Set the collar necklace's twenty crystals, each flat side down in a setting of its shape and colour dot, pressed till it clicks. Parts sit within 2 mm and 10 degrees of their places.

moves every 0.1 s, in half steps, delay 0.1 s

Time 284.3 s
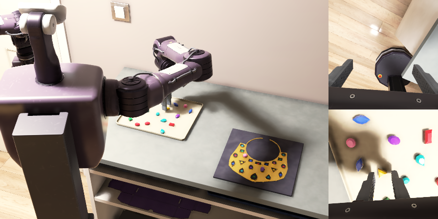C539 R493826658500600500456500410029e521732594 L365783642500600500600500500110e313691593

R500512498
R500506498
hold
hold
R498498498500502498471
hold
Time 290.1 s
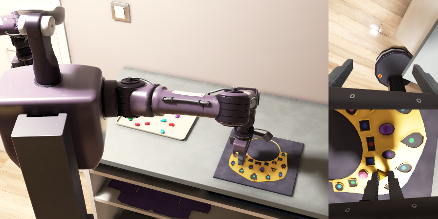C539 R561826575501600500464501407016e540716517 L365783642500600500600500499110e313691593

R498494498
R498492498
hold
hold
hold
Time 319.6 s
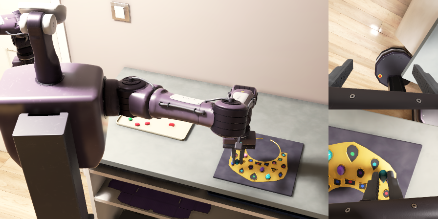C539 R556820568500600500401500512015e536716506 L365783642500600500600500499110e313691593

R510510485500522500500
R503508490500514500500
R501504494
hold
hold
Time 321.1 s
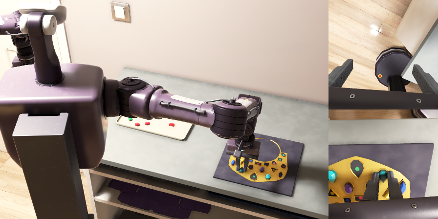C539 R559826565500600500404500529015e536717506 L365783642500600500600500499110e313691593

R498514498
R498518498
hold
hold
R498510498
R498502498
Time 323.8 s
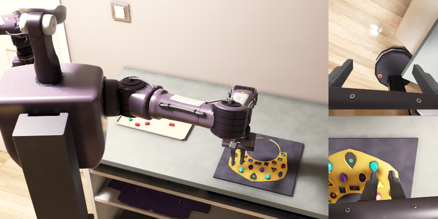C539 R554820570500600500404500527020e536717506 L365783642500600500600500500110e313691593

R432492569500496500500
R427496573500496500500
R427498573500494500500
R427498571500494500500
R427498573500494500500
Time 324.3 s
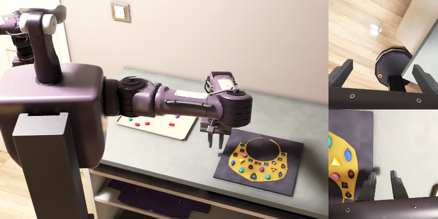C539 R534818592500600500402500522026e543720525 L365783642500600500600500499110e313691593

R427498573502494500500
R427498573502494500500
R427498573500494500500
R427498573500496500500
R427498571500496500500
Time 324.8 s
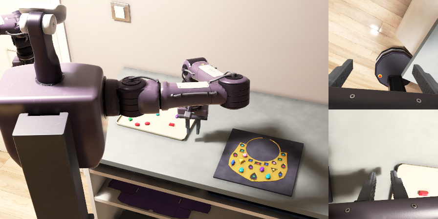C539 R514818613500600500401500517026e544724551 L365783642500600500600500500110e313691593

R429498571500494500500e478506600
R427498573500494500500e470502599
R427496573502494500500
R427498571502494500500
R427498571500494500500
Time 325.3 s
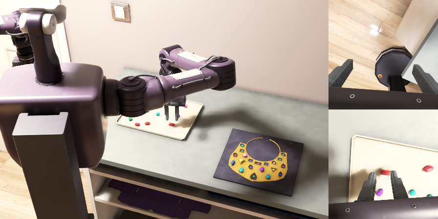C539 R496818631500600500401500512026e537725572 L365783642500600500600500500110e313691593

R427502573500494500500
R429506571502496500500
R439510560502496500500
R451512550500494500500e442504556
R462516537500494500500
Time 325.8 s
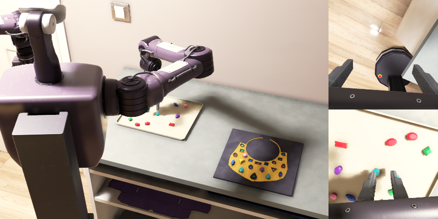C539 R478821650500600500400500507026e522728593 L365783642500600500600500500110e313691593

R472518528502496500500
R484518514
R493512507502498500500
R498506502
hold
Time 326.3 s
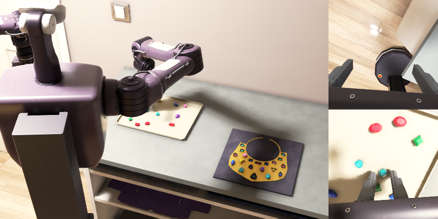C539 R472825656500600500400500504026e513730600 L365783642500600500600500499110e313691593

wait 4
R501498496
hold
hold
R500500498
R500506498500502500500
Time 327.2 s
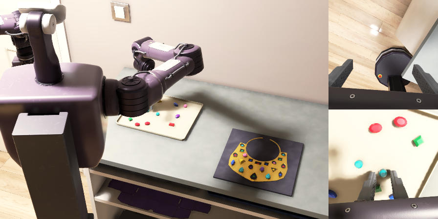C539 R472825656500600500400500504026e513730600 L365783642500600500600500500110e313691593

R501512496500504500500
R501512496
R500506498
hold
R500500498
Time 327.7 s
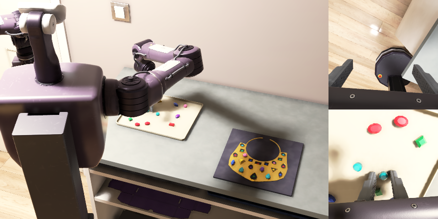C539 R472828656500600500400500505026e513732600 L365783642500600500600500499110e313691593

R500500498500500500474
hold
hold
hold
hold
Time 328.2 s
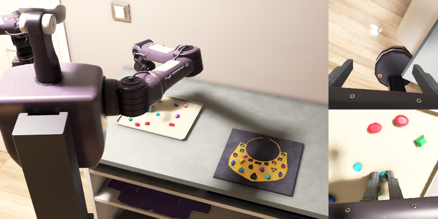C539 R472828656500600500400500505015e513732600 L365783642500600500600500499110e313691593

hold
R498496498
R498486498
R501474496
R509468493
R520466487
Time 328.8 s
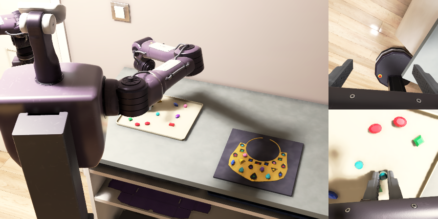C539 R473824656500600500400500505014e514731600 L365783642500600500600500499110e313691593

R540472475
R557478466500502500500
R577486454
R590492446e555488441
R595496445e551486437
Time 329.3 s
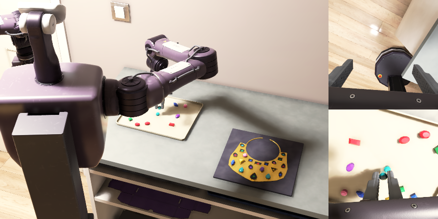C539 R488819647500600500400500506014e525727590 L365783642500600500600500499110e313691593

R595496445
R595498443
R595498445500502500500
R595500445
R593498444
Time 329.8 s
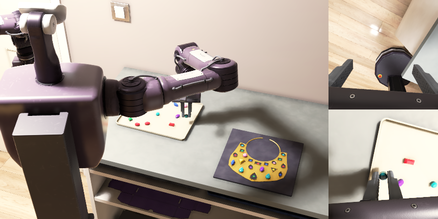C539 R515818632499600500400499507014e539725569 L365783642500600500600500499110e313691593

R593498444498502498500
R593498444
R593498444
R595498445
R595498445
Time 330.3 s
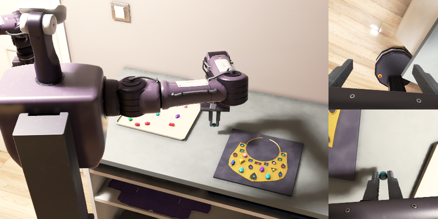C539 R542818617500600500400500508014e544724550 L365783642500600500600500499110e313691593

R595498445500502500500
R592498446
R592498446500502498500
R593498444
R593498444
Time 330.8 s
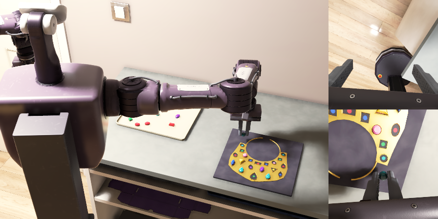C539 R568819603500600500400500509014e544722539 L365783642500600500600500499110e313691593

R595500445
R590502446
R579506453500502498500
R568508459
R553510469
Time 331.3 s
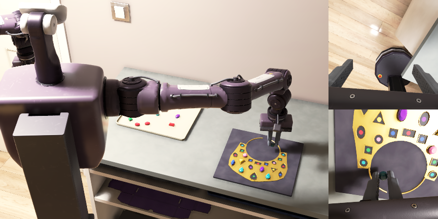C539 R593820589500600500400500510014e544722539 L365783642500600500600500499110e313691593

R536510477
R520510485
R512508490500502500500
hold
hold
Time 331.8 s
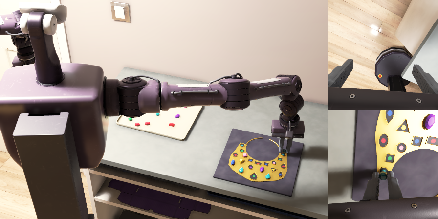C539 R601823584500600500401500511014e544724544 L365783642500600500600500499110e313691593

hold
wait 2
R496498497
R494498497
hold
hold
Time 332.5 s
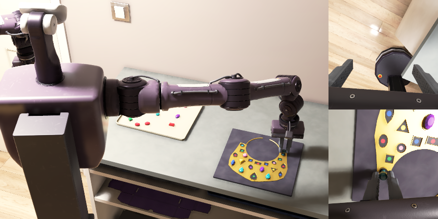C539 R601823584500600500401500511014e544724544 L365783642500600500600500499110e313691593

hold
R496506499
R496512497
R498510498
R498504498
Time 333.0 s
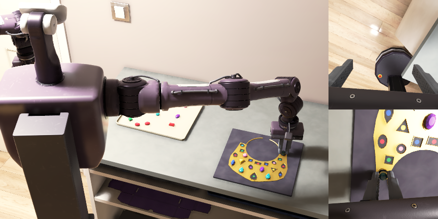C539 R601825584500600500401500511014e544725545 L365783642500600500600500499110e313691593

R499504496
R499504496
R498506498
R498510498
R498514498
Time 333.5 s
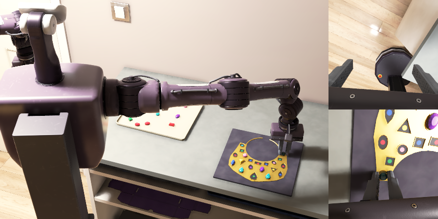C539 R601826584500600500401500511014e544725546 L365783642500600500600500500110e313691593

R498518498
hold
R498516498
R498508498
R498502498
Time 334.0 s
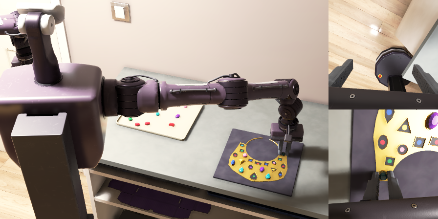C539 R601826584501600500401501511014e544726546 L365783642500600500600500500110e313691593

R498496498
R498492498
R496490497
hold
hold
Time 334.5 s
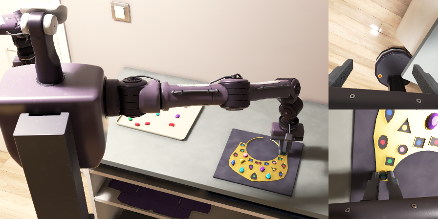C539 R601826584500600500401500511014e544725545 L365783642500600500600500499110e313691593

hold
hold
R496500497
R498504498500500500510
R498502498500500500505
hold
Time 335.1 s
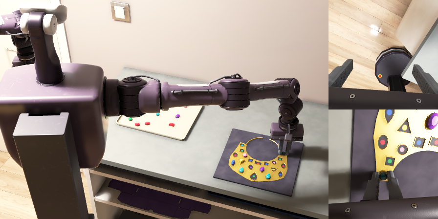C539 R601826584500600500401500511014e544725545 L365783642500600500600500499110e313691593

hold
hold
hold
R496496497
R496486497
R496474499
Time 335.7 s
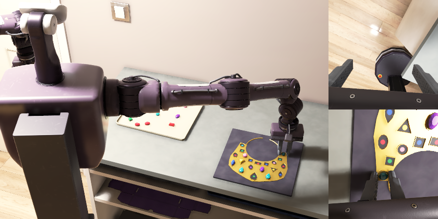C539 R601826584500600500401500511019e544725545 L365783642500600500600500499110e313691593

R489470505
R478474511500500500509
R462478525500498500500
R446482537
R428488550
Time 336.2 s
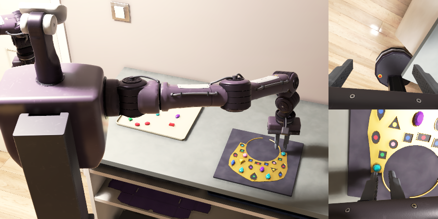C539 R596820588500600500401500510019e544723541 L365783642500600500600500499110e313691593

R417492559500498500500
R412494566
R410496566
R410498564500498502500
R412498564
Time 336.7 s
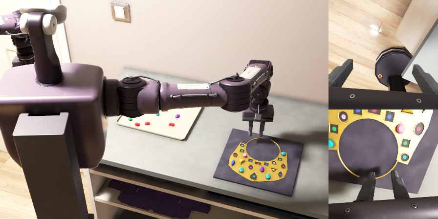C539 R574818605501600500400501509028e544723542 L365783642500600500600500500110e313691593

R412498564502498500500
R410498564
R412498564500498500500
R412498564e489508567
R412498564500498500500
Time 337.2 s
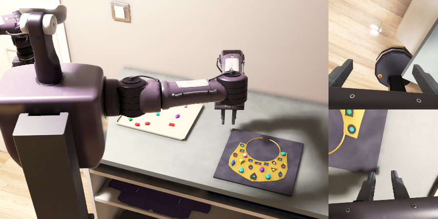C539 R550818623500600500400500507028e543725553 L365783642500600500600500499110e313691593

R412496564
R410498562500498500500
R412498564
R412498564500498500500
R410498564
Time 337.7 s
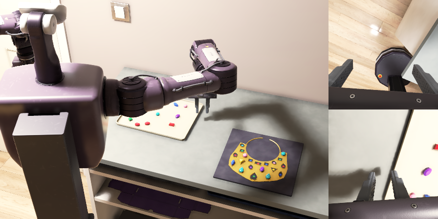C539 R526818641501600500400501506028e537728572 L365783642500600500600500500110e313691593

R412498562502498500500e451502576
R412498562502496500500e442488579
R412496564e432480581
R410498564500498500500e420480582
R412500564e410492576
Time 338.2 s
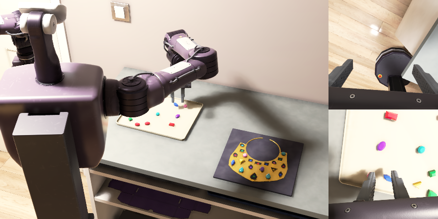C539 R502819660500600500400500503028e523727592 L365783642500600500600500500110e313691593

R414502565e402502567
R424510554502498500500
R437516544
R453518534500498500500
R464518523500498500500
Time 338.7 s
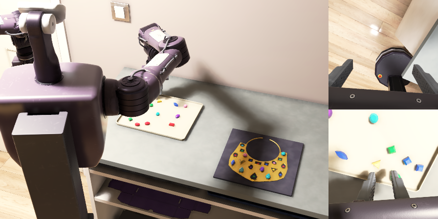C539 R480821676500600500400500502028e499727608 L365783642500600500600500499110e313691593

R478516513
R489512505
R498506498
hold
hold
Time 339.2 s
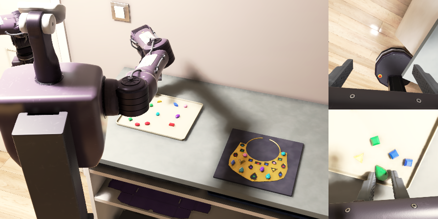C539 R475825681500600500400500501028e489731612 L365783642500600500600500499110e313691593

hold
R499498496
hold
R501502494500498500500
R503510492
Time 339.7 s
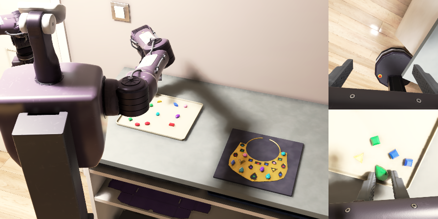C539 R474825681500600500400500501028e489731612 L365783642500600500600500500110e313691593

R503514492
R501510492
R501504494
hold
R499498494
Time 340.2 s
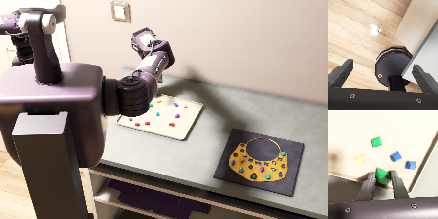C539 R475828681500600500400500500028e488732612 L365783642500600500600500499110e313691593

R499498494500500500472
hold
hold
hold
hold
hold
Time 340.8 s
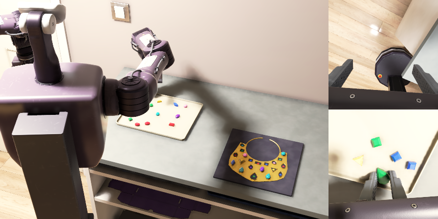C539 R475828680500600500400500500023e488732612 L365783642500600500600500499110e313691593

R501496494
R501486494
R501474494500498500500
R506466489500492500500
R513466480500484500500
R523472465500474500500
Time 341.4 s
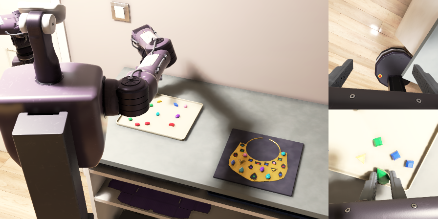C539 R475824680500600500400500497022e491730611 L365783642500600500600500499110e313691593

R535478450500466500500
R547484436500464500500
R553490427500464502500
R555496423500464502500e574480450
R557498425498464500500e566482451
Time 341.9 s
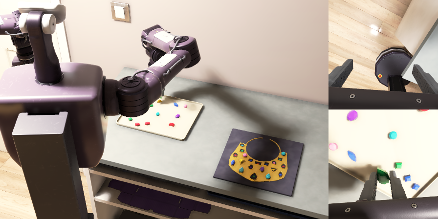C539 R486818666500600500406500467022e513724601 L365783642500600500600500499110e313691593

R555498425498462500500e558488448
R555498423498462500500
R555498425500464500500
R555502423500464500500
R555498425500464500500
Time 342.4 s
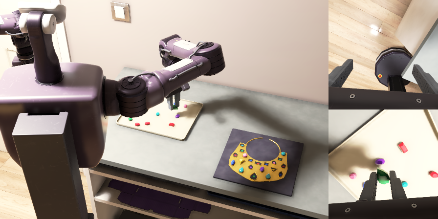C539 R502818646500600500423500436022e531720583 L365783642500600500600500499110e313691593

R555498425500464500500
R555498425500464500500
R555498425500464500500
R555498425500464500500
R555498425498462500500
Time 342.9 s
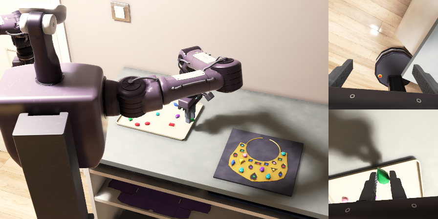C539 R518818625500600501450500414022e542721560 L365783642500600500600500499110e313691593

R555498425498462498500
R553498425500464498500
R555498425500464500500
R555498425500462500500e493518420
R553500425500462500500e491514422
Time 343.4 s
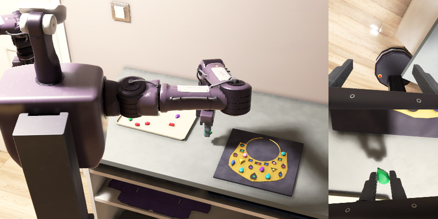C539 R535818603500600500487500401022e544725531 L365783642500600500600500499110e313691593

R553500427500464500500e489494432
R555498425500464498500e487482438
R555498425500462498500e484482441
R555498425500462500500e483486447
R555498425500464500500e480488453
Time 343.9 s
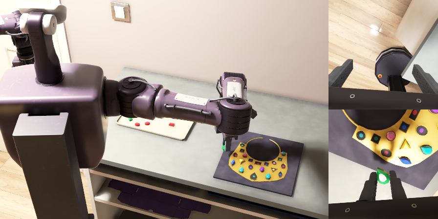C539 R549818584500600500519500402022e540723516 L365783642500600500600500499110e313691593

R555500427500464498500e482492455
R553504427500464498500
R546506434500462500500
R540508445500462500500
R530512458500466498500
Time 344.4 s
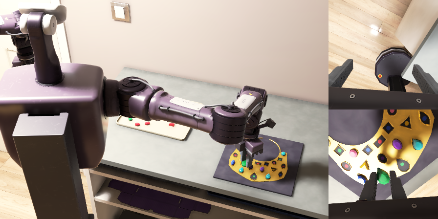C539 R564819565500600500551500414022e535720504 L365783642500600500600500499110e313691593

R521512469500472498500
R513510480500478500500
R506508489500486500500
R501504494
hold
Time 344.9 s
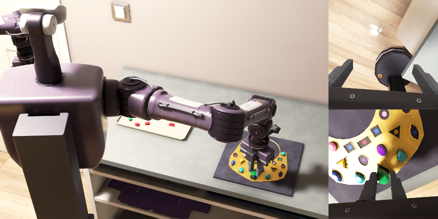C539 R570823558500600500571500429022e535717503 L365783642500600500600500499110e313691593

R498498498500500500500
hold
R498500500
R496506499500498500500e502510502
R496510499
R498508500
R498506500
